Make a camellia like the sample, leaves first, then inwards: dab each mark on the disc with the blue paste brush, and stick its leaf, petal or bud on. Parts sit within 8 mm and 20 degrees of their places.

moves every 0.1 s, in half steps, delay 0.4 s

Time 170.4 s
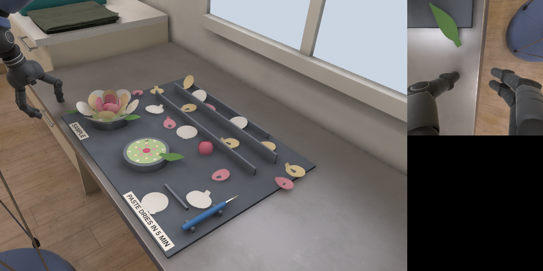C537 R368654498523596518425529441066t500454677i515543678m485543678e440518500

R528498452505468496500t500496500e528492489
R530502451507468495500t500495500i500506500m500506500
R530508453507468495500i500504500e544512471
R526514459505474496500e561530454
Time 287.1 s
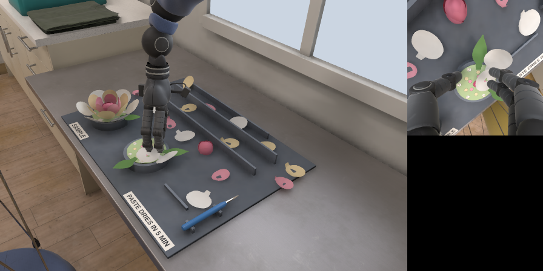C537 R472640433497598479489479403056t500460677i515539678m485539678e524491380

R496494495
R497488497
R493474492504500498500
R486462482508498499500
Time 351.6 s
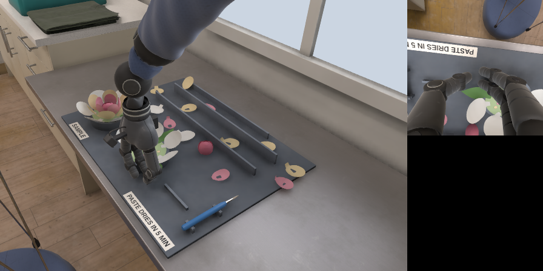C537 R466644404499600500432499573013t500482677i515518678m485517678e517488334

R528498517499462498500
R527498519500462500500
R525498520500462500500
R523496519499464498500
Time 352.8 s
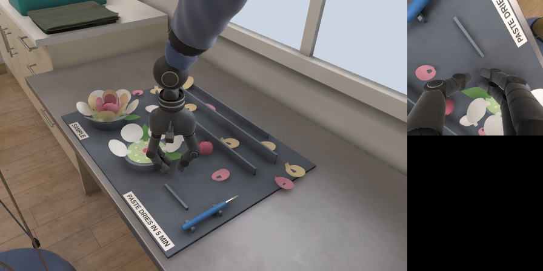C537 R484644413499600500400499505013t500482677i515518678m485517678e518487337

hold
R494496496499504498500
R493492492499510498500
R493486492500510500500
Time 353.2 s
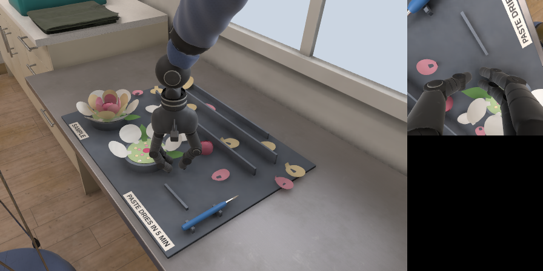C537 R485644414500600500400500499013t500482677i515518678m485517678e518486338

R493476494500508500500
R494460496
R496446500500498500500t500498499i500501500m500501500
R499444513500480500500
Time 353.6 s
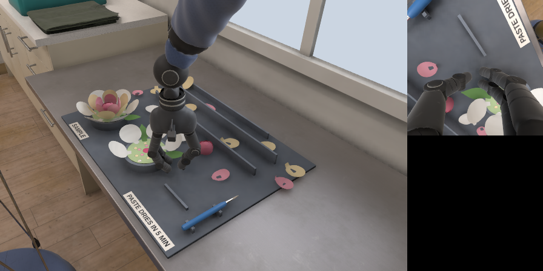C537 R485643413500600500400500504013t500482677i515518678m485517678e518486338

R501452528499458498500t500496500i500503500m500504500
R503464538497440499500i500503500
R504474546497428499500t500496500i500505500m500504500e514496535
R504484548497424499500t500496500m500503500e516496545
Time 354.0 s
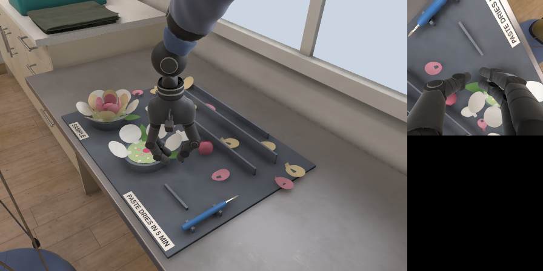C537 R484636413500600500400500505014t500481677i515518678m485518678e517483333

R504488548497424499500t500496500i500504500m500504500
R504492546497424499500t500496500i500504500m500504500
R502494547500424500500t500496500i500504500m500504500
R502498547500424500500t500496500i500504500m500504500e511500547
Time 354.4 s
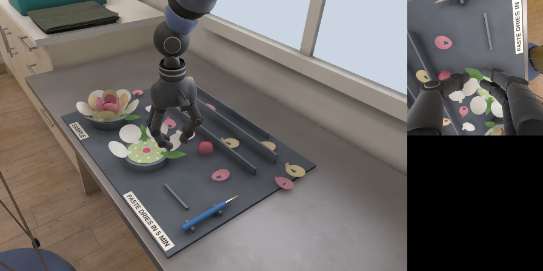C537 R485628421501600500409500459022t500477677i515522678m485522678e518482337

R504500546499424498500t500496500i500504500m500504500
R505502550499424498500t500496500i500504500m500505500
R504504548497424499500t500496500i500504500
R504508546497424499500t500496500i500504500m500504500e510500552
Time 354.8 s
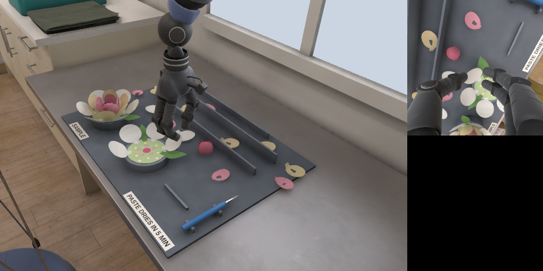C537 R486627432500600499445500417032t500472677i515526678m485526678e521483347

R502512547498424501500t500496500i500504500m500504500
R502516547498424501500t500496500i500505500m500505500
R504520546500426500500t500497500
R503526540500434500500t500496500i500504500m500504500e501510551
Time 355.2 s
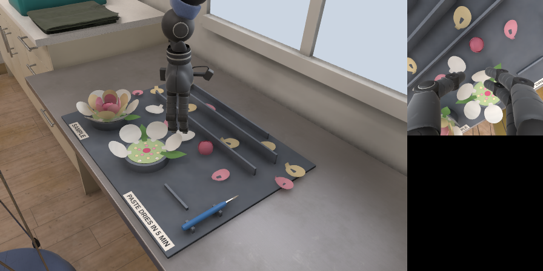C537 R488628441501600499491499400040t500468677i515530678m485531678e524483359

R503532533500444500500e501510549
R501532523499462498500
R499530513499478498500
R497520503500490500500
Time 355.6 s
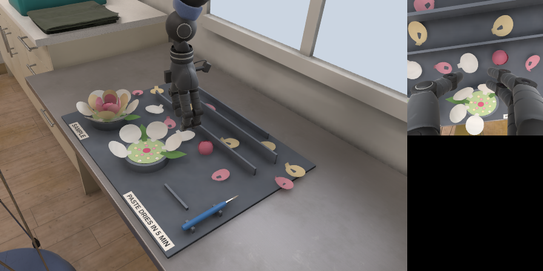C537 R489633452501600498550498414051t500463677i515536678m485536678e525484371

R497508499
R497500499502500499500
hold
hold
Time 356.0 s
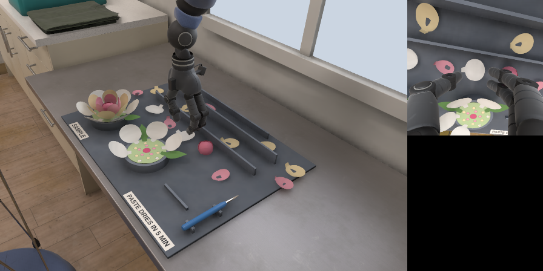C537 R490640456502600497570497429055t500460677i515538678m485538678e525487381

R499506498
R500516496500502500500
R498526496
R497528499
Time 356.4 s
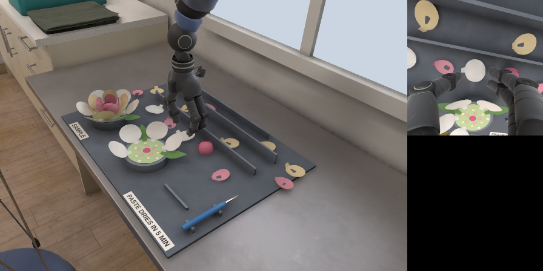C537 R489641456502600498571498429055t500460677i515538678m485538678e525487381

R496522500
R496512502
R496506500
R496504500t500501500
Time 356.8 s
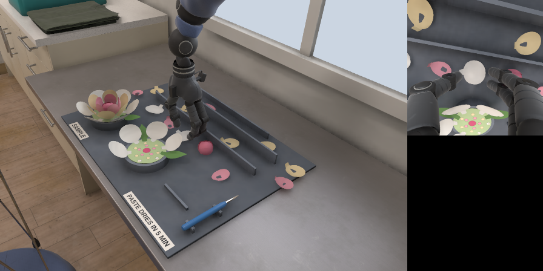C537 R490646456502600498570498429055t500460677i515538678m485538678e524489382

R494502502t500504500i500497500m500498500
R491500506t500504499i500496499m500497499
R491500506t500505499i500495499m500496499
R491500506m500496500
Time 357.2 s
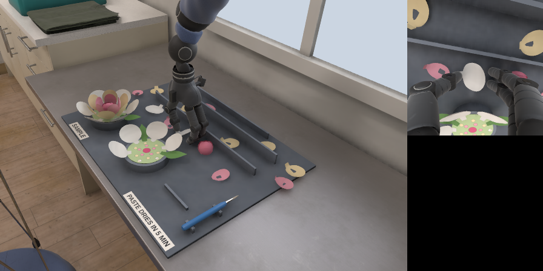C537 R490649456502600498570498429055t500460677i515538678m485538678e524491383

R491498506t500503500i500497500m500497500
R490496506m500497500
R491492506t500502500i500497500m500497500
R493486503
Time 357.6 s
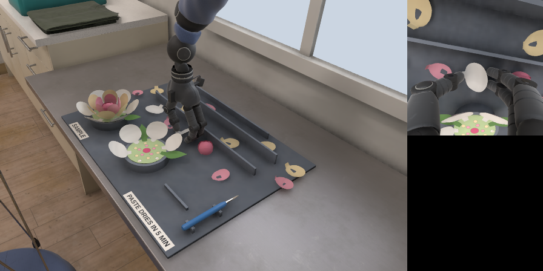C537 R488649457501600498570498429046t500466676i515534677m485535677e524492384

R494482502t500502500i500497500m500497500
R494482502t500501501i500498501m500498501
R496482502t500508502i500491501m500490501
R496480502t500510501i500489500m500489500
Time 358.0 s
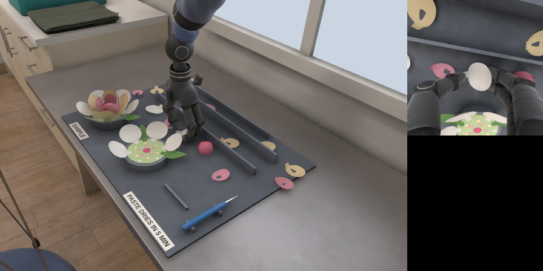C537 R487649458502600498570498429040t500469675i515531677m485532677e524492386

R494482502t500511500i500488500m500488500e502490499
R495484504t500503499i500497499m500497499e502490504
R493486505t500503500i500498500m500498500
R493488503t500505500i500495500m500495500
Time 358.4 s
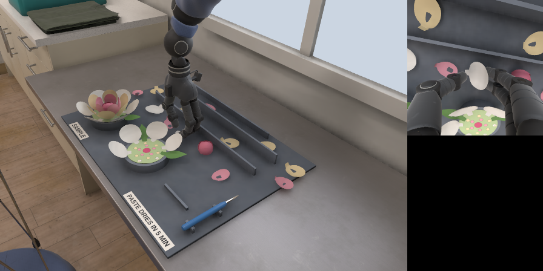C537 R487645459502600498570498429030t500473677i515526678m485526678e524491385

R494490502t500504500i500496500m500496500
R496492502t500505500i500495500m500495500
R496494502t500505500i500495500m500495500
hold
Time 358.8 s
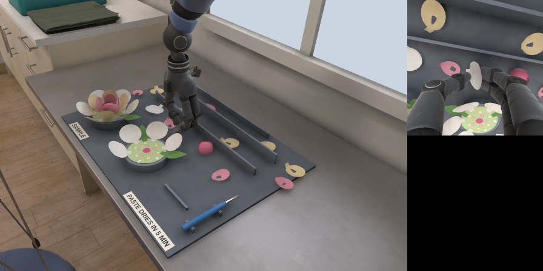C537 R486643459502600498570498429016t500480676i515519678m485519678e524489386

R497494499t500505500i500495500m500495500
R497492499t500504500i500495500m500495500
R497488499t500502499i500499499m500499499
R498484501t500504497i500497498m500497498
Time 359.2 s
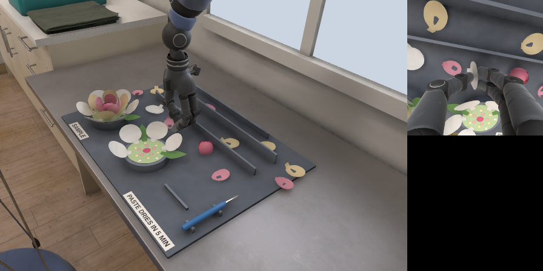C537 R486642460502600498570498429005t500486676i515513678m485513678e524489386

R498478501
R496472500t500505498i500496499m500496499
R496466500i500497499m500497499
R497464499t500504499
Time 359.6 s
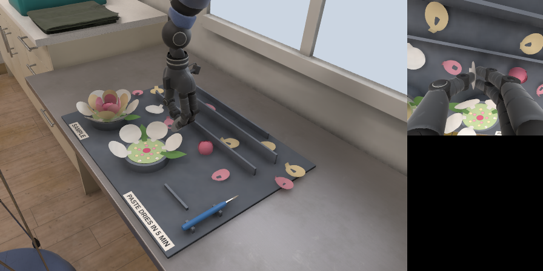C537 R486640460502600498570498429000t500489677i515510678m485510678e524488385

R497474499
hold
hold
hold
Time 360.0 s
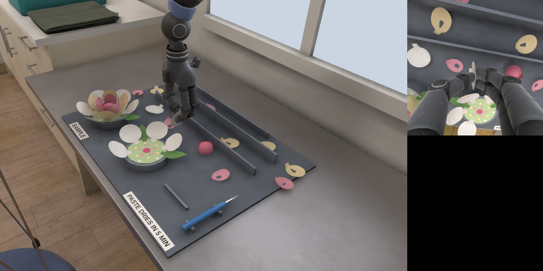C537 R485635460502600498570498429000t500490676i515509678m485509678e525486384

hold
R497474486506500504500
R495456472510500509500e502472415
R497462450517500515500e495468381
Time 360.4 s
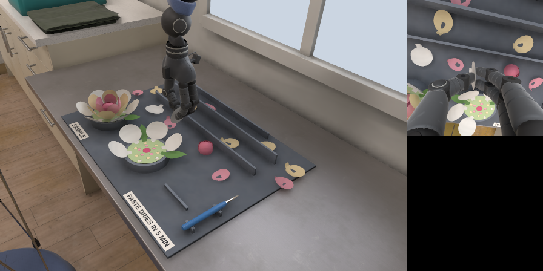C537 R485633460502600498570498429000t500490676i515509678m485509678e525484383

R494478438521500520500
R493490429525500524500
R493502425527500528500
R492512421528502527500
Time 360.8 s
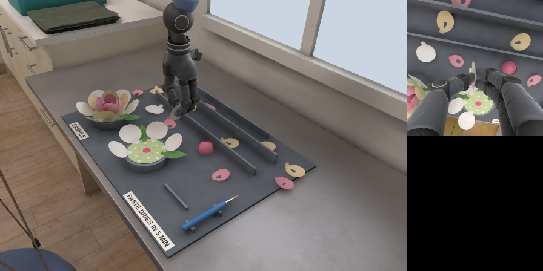C537 R485627456497600503570504429000t500490676i515509678m485509678e525482374

R491518415532502530500
R490528402536500535500
R493534399538500534500
R493534410534500529500
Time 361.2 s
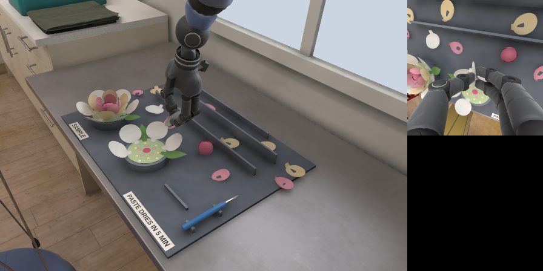C537 R484627442480596520567529431000t500490676i515509678m485509678e521479343

R495530429527500524500
R494524448518500518500
R495518467512500513500
R498510484507502506500
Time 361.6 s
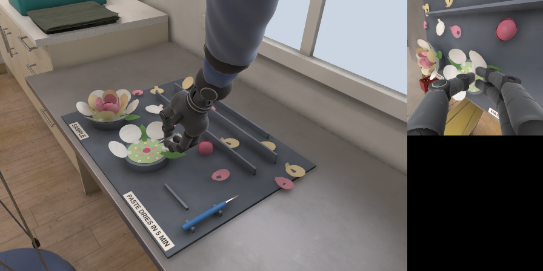C537 R482632426461583539558555440000t500490676i515509678m485509678e511479317

hold
R497498497
hold
hold
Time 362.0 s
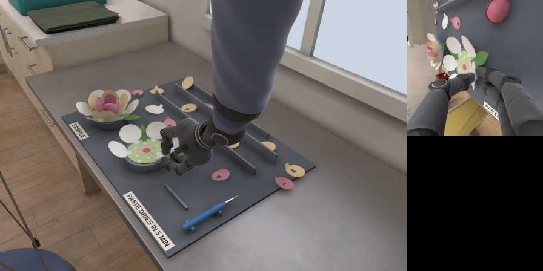C537 R481637414450570551548572449000t500490676i515509678m485509678e509479313

hold
hold
R494504500500498500500
R490508502501498502500m500498499
R492510501t500503499i500498500
